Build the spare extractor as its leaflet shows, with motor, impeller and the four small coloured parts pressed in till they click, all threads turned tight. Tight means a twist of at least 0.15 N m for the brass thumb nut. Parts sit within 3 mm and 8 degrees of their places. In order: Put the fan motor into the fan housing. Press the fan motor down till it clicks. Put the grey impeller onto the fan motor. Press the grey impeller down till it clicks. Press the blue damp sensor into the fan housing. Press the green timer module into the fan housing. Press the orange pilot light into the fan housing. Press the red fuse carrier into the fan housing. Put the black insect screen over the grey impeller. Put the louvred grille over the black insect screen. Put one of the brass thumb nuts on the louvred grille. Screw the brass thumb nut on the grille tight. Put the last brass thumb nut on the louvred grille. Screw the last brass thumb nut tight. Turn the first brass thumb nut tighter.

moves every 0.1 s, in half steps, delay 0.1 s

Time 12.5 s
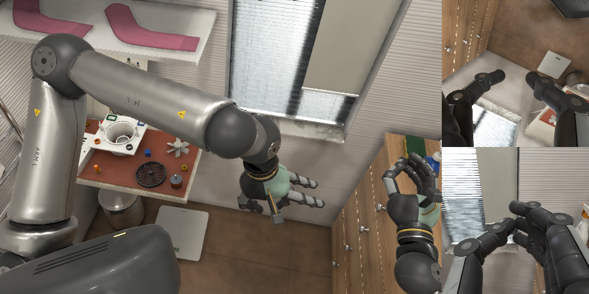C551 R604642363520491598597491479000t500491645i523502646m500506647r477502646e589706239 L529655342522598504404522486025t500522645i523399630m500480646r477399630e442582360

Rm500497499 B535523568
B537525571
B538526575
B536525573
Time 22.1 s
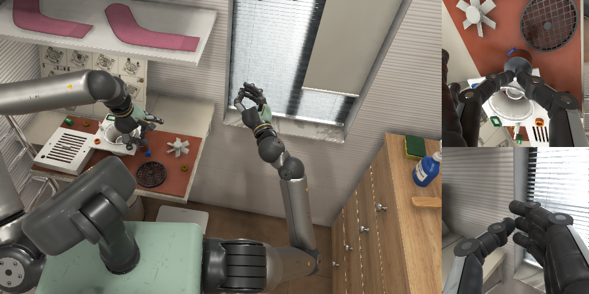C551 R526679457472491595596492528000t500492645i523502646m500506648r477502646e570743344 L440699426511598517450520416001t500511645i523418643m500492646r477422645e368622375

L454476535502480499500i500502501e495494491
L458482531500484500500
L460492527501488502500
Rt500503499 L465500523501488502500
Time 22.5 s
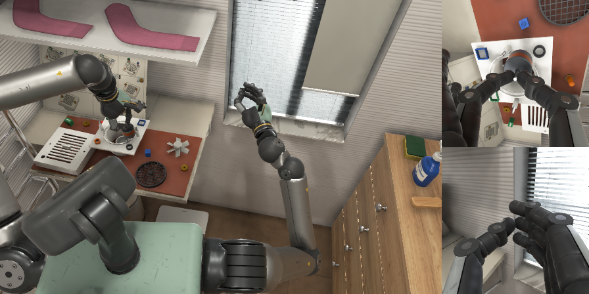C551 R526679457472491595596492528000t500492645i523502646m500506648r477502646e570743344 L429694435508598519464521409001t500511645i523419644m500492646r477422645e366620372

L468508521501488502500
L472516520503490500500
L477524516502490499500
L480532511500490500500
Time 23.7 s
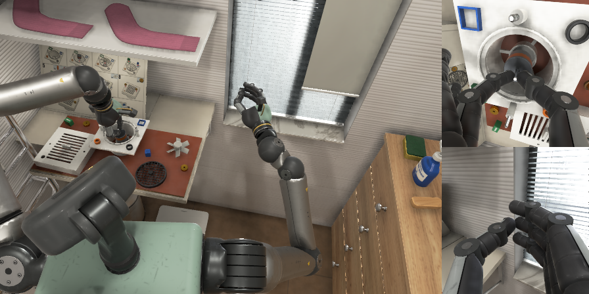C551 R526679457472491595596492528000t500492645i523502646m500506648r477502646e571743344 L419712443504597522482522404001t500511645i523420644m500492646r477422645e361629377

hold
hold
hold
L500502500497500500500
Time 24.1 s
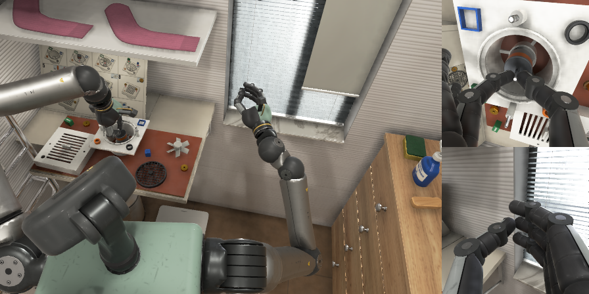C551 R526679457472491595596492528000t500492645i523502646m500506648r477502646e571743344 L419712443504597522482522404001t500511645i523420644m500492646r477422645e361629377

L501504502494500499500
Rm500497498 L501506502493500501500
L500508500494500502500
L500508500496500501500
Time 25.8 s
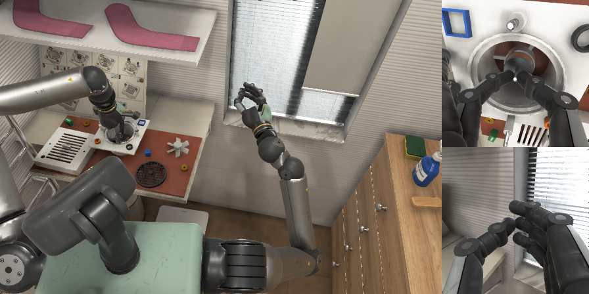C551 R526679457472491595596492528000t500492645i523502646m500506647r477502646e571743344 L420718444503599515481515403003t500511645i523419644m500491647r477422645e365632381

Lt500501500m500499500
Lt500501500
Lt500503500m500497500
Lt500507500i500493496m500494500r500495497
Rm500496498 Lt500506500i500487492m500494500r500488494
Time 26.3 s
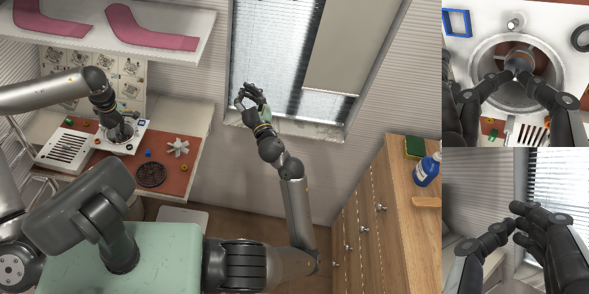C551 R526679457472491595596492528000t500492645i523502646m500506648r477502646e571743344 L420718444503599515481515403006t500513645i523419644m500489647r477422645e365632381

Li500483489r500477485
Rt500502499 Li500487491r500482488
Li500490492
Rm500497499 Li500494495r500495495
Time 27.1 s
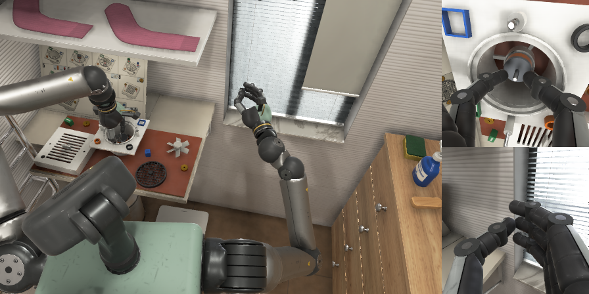C551 R526679457472491595596492528000t500492645i523502646m500506647r477502646e571743344 L419718444503599514481515403018t500519645i523399630m500484647r477398630e365632381

hold
L500494497
L500480497
L499466498502500499500
L500468503504500499500
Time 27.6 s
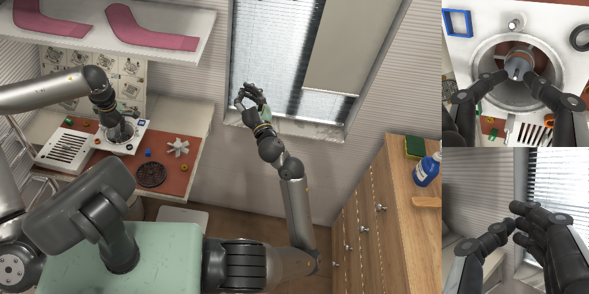C551 R526679457472491595596492528000t500492645i523502646m500506647r477502646e571743344 L420716444503599514481515403018t500519645i523397629m500484647r477398629e365631381

L499478508507500499500
L500492516510500500500e503494497
L502502519510500500500
L502504512
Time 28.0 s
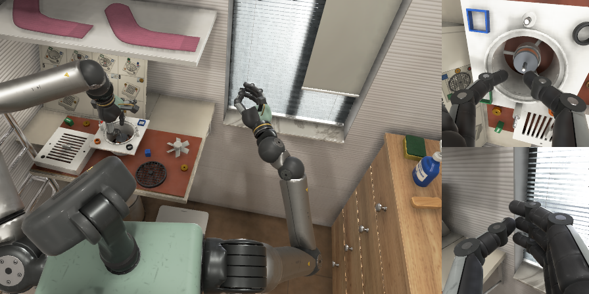C551 R526679457472491595596492528000t500492645i523502646m500506647r477502646e570743344 L420711446504598519482520404018t500519645i523397629m500483647r477398629e365629379

hold
L500498497502500499500
hold
Rt500503499m500496498 L499498498
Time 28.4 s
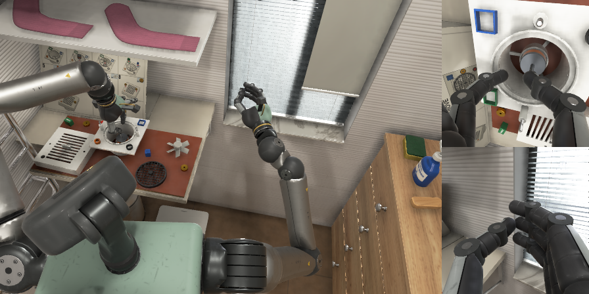C551 R526679457472491595596492528000t500492645i523502646m500506647r477502646e570743344 L420712448504598522482522404018t500519645i523397629m500483647r477398629e365629380

hold
L499502498
Rt500502499 L499506498
L499508498
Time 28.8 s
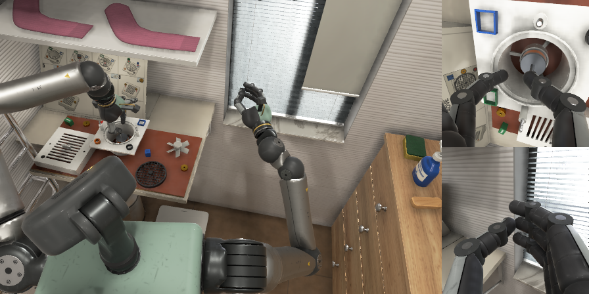C551 R526679457472491595596492528000t500492645i523502646m500506647r477502646e570743344 L420712448504597522482522404018t500519645i523397629m500483647r477398629e365629380

Rm500497499 L497508497
L497512497
L497516497
L497518497
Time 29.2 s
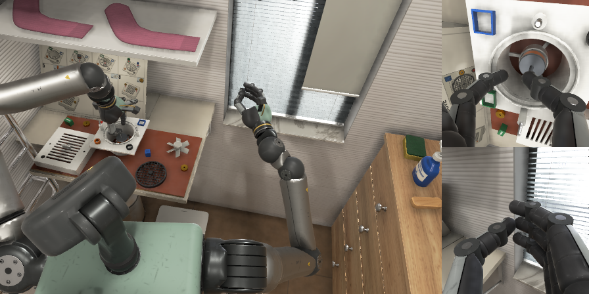C551 R526679457472491595596492528000t500492645i523502646m500506647r477502646e570743344 L420713448504597522482523404016t500517644i523397629m500483647r477398629e364630380

L497520497t500504502
L499520498t500506503
Lt500508503
L500508503t500509504
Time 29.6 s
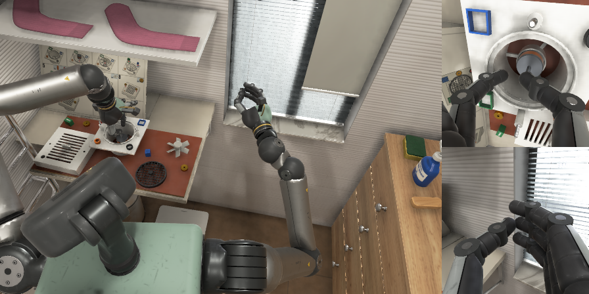C551 R526679457472491595596492528000t500492645i523502646m500506647r477502646e570743344 L420714447504597522482522404013t500514643i523397629m500483647r477398629e364631380

L498500504t500510504
L500490503t500509504
L500484500t500508503
L499486496
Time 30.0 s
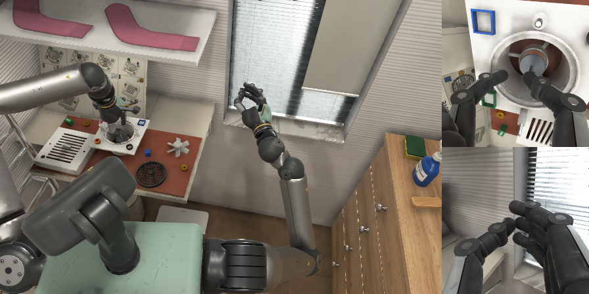C551 R526679457472491595596492528000t500492645i523502646m500506647r477502646e570743344 L420713448504598522482522404018t500519645i523397629m500483647r477398629e365630380

Lt500498499
Lt500496498
Lt500495498
Rt500503499m500496499 L499496498t500498499m500498500
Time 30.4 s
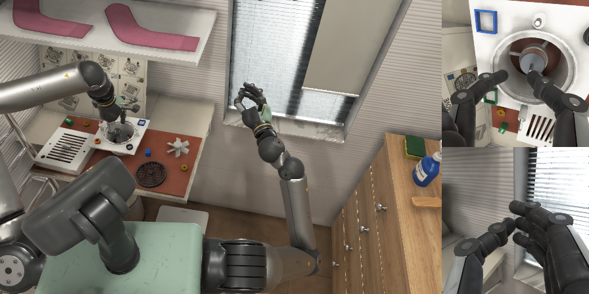C551 R526679457472491595596492528000t500492645i523502646m500506647r477502646e570743344 L420712448504597522482522404021t500522646i523397629m500483647r477398629e365630380

L502482493500504500500t500503500m500495500
L509468485501510502500t500507500m500492500
Rm500496498 L519458469501518504500t500510500m500489500e512472483
L527456457499526506500e514468479
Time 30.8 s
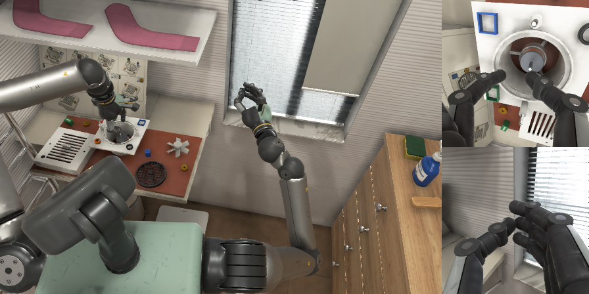C551 R526679457472491595596492528000t500492645i523502646m500506648r477502646e570743344 L421708447505597522478523405025t500522645i523397629m500480647r477398629e365628378

L533462458499528506500e512476483
Rt500502499 L535472464500526503500e514482489
L537482470498526504500
L544488475499528506500
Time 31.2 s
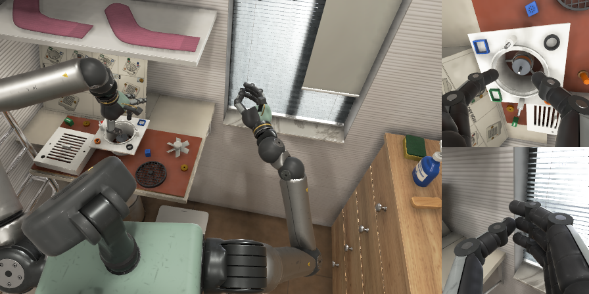C551 R526679457472491595596492528000t500492645i523502646m500506647r477502646e570743344 L428700438505598521459522411041t500530645i523397629m500471647r477398629e367622374

Rm500497499 L551496480501532504500
L555502482501534504500
L554508487501532504500
L553512493501532504500
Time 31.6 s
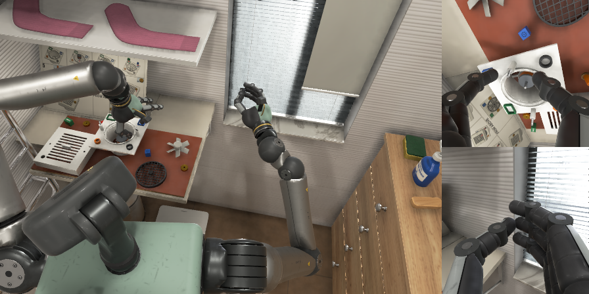C551 R526679457472491595596492528000t500492645i523502646m500506647r477502646e570743344 L439699434506598520439520424042t500530645i523397629m500471647r477398629e373620375

L553520499501534504500e545500518
L555526504501536504500e549502519
L558532508501538504500e553510524
L557538513501538504500e553516527
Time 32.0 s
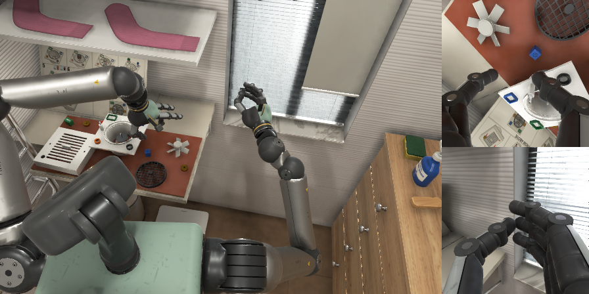C551 R526679457472491595596492528000t500492645i523502646m500506647r477502646e570743344 L451704433508598519420517442042t500530645i523397629m500471647r477398629e383620378

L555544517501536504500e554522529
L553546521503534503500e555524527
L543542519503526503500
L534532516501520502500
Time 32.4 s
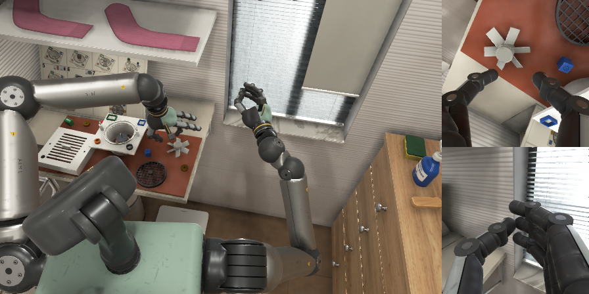C551 R526679457472491595596492528000t500492645i523502646m500506647r477502646e570743344 L464713437509598517407514466042t500530645i523397629m500471647r477398629e395624384

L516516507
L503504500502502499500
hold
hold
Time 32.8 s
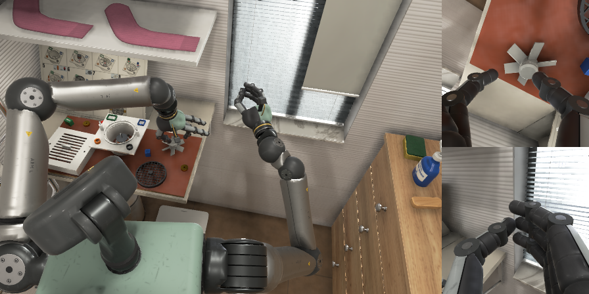C551 R526679457472491595596492528000t500492645i523502646m500506647r477502646e570743344 L469718440509598517404513475042t500530645i523397629m500471647r477398629e400626386

hold
L483494504503500503500
L463488512505500506500
L450482517508500509500
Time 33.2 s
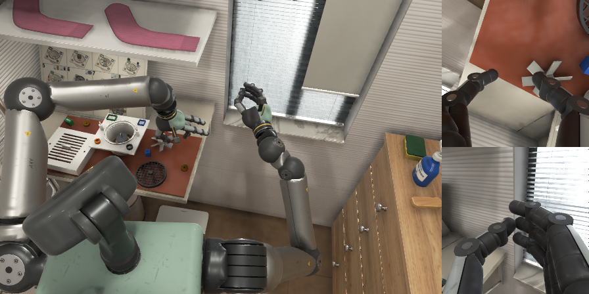C551 R526679457472491595596492528000t500492645i523502646m500506647r477502646e570743344 L467718440509598518404513475042t500530645i523397629m500471647r477398629e400626386

L444482520510498512500
L450484517510498512500
L464488513505500509500
Rt500503499m500496498 L479492506
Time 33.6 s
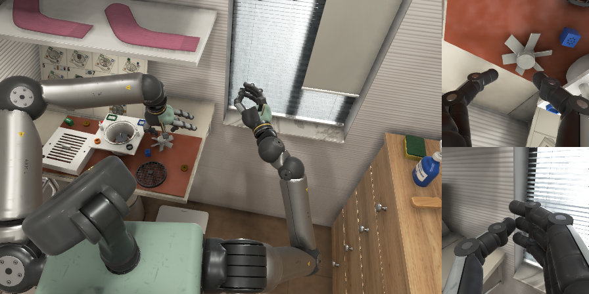C551 R526679457472491595596492528000t500492645i523502646m500506647r477502646e570743344 L457714445501597524403507475042t500530645i523397629m500471647r477398629e397623383

L491496502501500502500
hold
Rt500502499
L497502497
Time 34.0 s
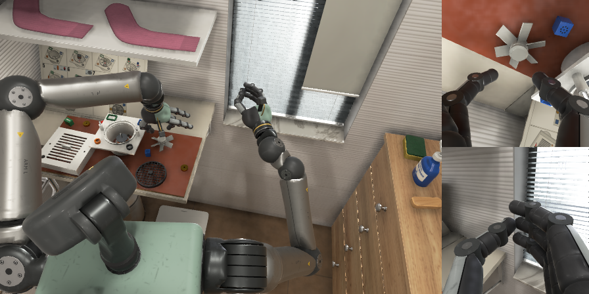C551 R526679457472491595596492528000t500492645i523502646m500506647r477502646e570743344 L454713446499597525403505475042t500530645i523397629m500471647r477398629e397622383

L497516497e505504503
L496534498500498500500
Rm500497499 L496544498
L497546500
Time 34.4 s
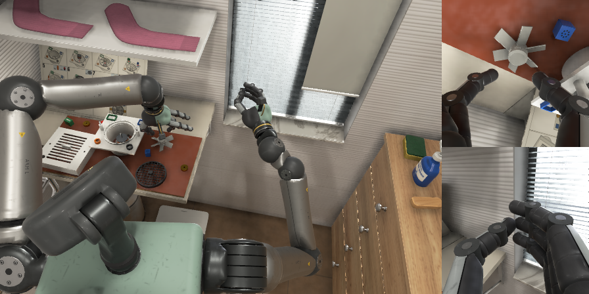C551 R526679457472491595596492528000t500492645i523502646m500506647r477502646e570743344 L454717446499597525403505475042t500530645i523397629m500471647r477398629e398623384

L497542500
L497532497
L497516497
L497506497
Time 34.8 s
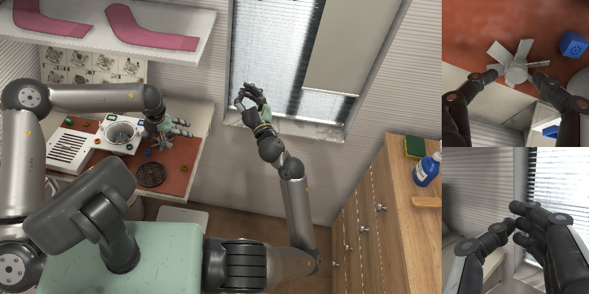C551 R526679457472491595596492528000t500492645i523502646m500507647r477502646e571743344 L454726446498597525404505474042t500530645i523397629m500471647r477398629e397628387

hold
hold
L497500503
L495502504
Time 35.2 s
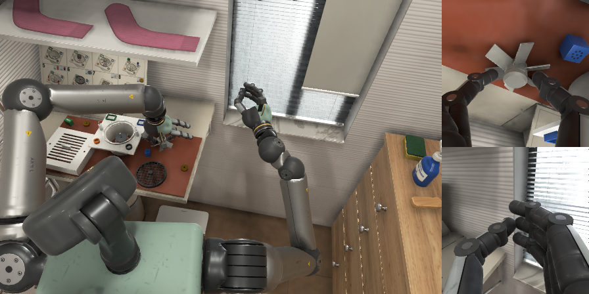C551 R526679457472491595596492528000t500492645i523502646m500507647r477502646e571743344 L454727446498597525404505474042t500530645i523397629m500471647r477398629e397628388

hold
L497500500
hold
Lt500501499
Rm500496499 Lt500498500m500503500
Lt500495500m500506500
hold
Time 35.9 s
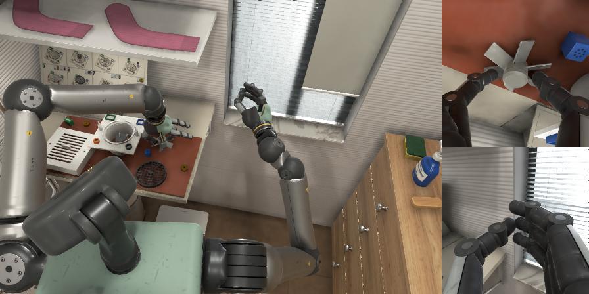C551 R526679457472491595596492528000t500492645i523502646m500507647r477502646e570743344 L453728447498597525404505474041t500530645i523397629m500471647r477398629e397629388

Lt500495500m500506499
Lt500495500m500506500
Lt500495500m500506500
Lt500495500m500505500
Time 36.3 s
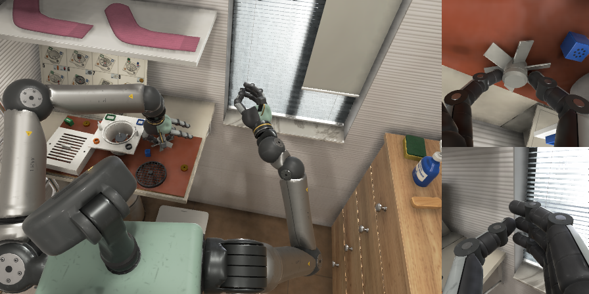C551 R526679457472491595596492528000t500492645i523502646m500506648r477502646e570743344 L453728447499597525403505474029t500525645i523397629m500478647r477398629e397629388

Lt500497499i500501501m500505498
Lt500492497i500505504m500513495r500503503
Lt500488496i500506505m500520492r500506505
L499494498t500491497i500506505m500514495
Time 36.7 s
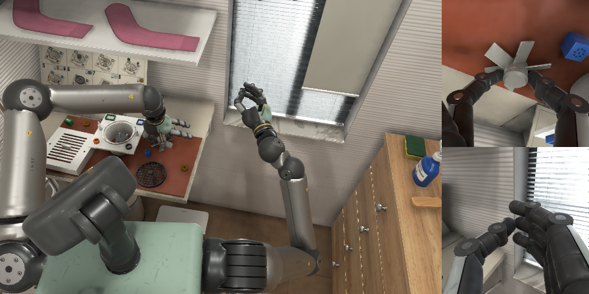C551 R526679457472491595596492528000t500492645i523502646m500506648r477502646e570743344 L453728447499597525403505474026t500523645i523398630m500480647r477398630e397629388

L497472497t500495498i500506505m500508497r500506505
L497446497500502500500i500506505r500506505e502474480
L496426495500504500500i500507505r500507505e500466472
L493416495500506500500i500506504r500507504e496466470
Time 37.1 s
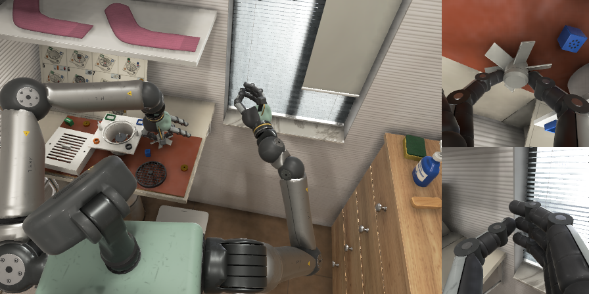C551 R526679457472491595596492528000t500492645i523502646m500506648r477502646e570743344 L453722447499597525403505475025t500523645i523405636m500480646r477405635e397626386

L489422493500508500500i500503502r500506504e495468471
L485434491500508500500i500504502r500506504
L483446488500506500500r500507504
L479456486500504500500r500504502
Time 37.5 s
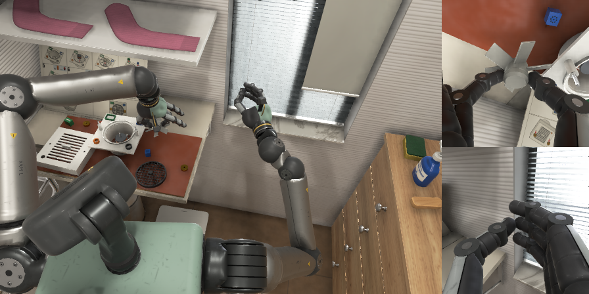C551 R526679457472491595596492528000t500492645i523502646m500506648r477502646e570743344 L452706446500597525402505480026t500523645i523411640m500480646r477412641e395618379

L473468483500504500500i500504502
L468476480500506500500i500504502r500502501
L457482475500506500500
L449484472500506500500i500504502
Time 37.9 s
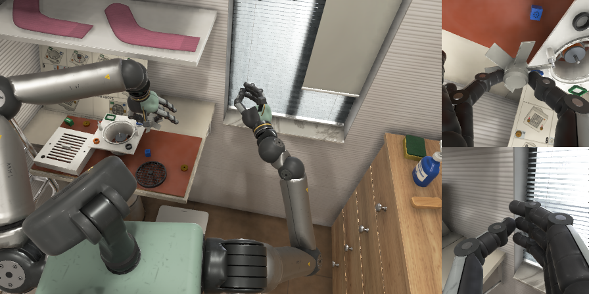C551 R526679457472491595596492528000t500492645i523502646m500506648r477502646e570743344 L446698443501597525401505484026t500523645i523416642m500480646r477417643e389615374

L452480479498506501500e464488475
L461476493498506501500
L467478504500506500500e479502494
L466484512500504500500e474514506
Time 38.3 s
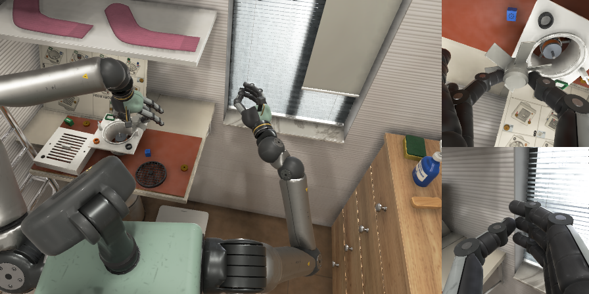C551 R526679457472491595596492528000t500492645i523502646m500506648r477502646e570743344 L437694439502597525401505489026t500523645i523419644m500480646r477419644e380612369

L454498514500506500500
L446514510500506500500
L448526506500506500500
L458532503500506500500e465526510
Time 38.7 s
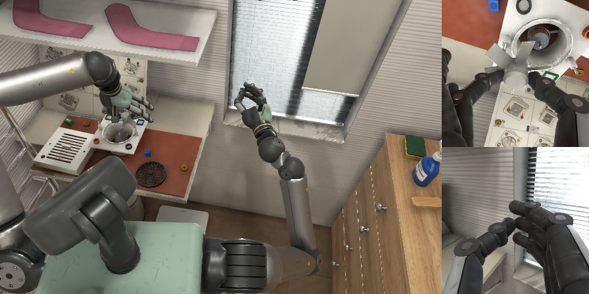C551 R526679457472491595596492528000t500492645i523502646m500506648r477502646e570743344 L427694442503597525400505493026t500523645i523420644m500480646r477419644e373615369

L467544504500504500500e464536522
L474552503500504500500
L483552501501504502500
L493544498501504502500
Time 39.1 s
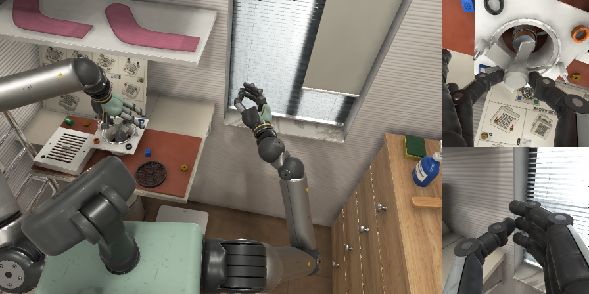C551 R526679457472491595596492528000t500492645i523502646m500506648r477502646e570743344 L420704443505597524400505497026t500523645i523420644m500480646r477419644e365621372

L499526496
hold
hold
L499498498
